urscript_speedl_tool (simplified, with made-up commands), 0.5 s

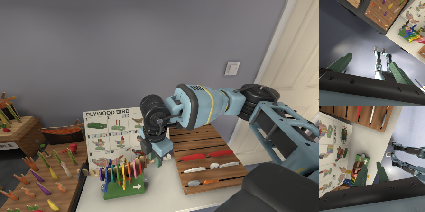R -13 397 276, 0 100 0, 63 0 -78, 28. L -401 141 12, 0 100 0, 88 0 48, 110. Base. Head -28 32. Camera 601, 0 53 85, 100 0 0

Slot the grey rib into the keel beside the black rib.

right: speedl(in_tool([0.198, 0.123, 0.056, -0.01, 0.00, 0.70]), a=5)
right: rq_move(191)
left: speedl(in_tool([0.000, 0.000, 0.000, 0.00, 0.00, 0.00]), a=5)
left: rq_move(0)
set_base([0.000, 0.000, 0.000])
set_head([0.00, 0.00])
